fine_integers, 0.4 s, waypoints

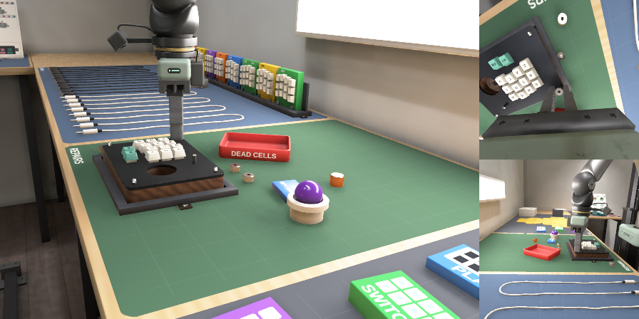R 335 -450 43, 0 -1 -100, 95 -33 0, 15. Base. Camera -315 -247 235, 84 -42 -34, -43 -90 3
33464,-45029,4324,25531,18216,-91,1537,0,0,0

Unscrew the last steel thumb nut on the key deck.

33453,-44972,4371,14287,27935,-72,0,-45,-3,0
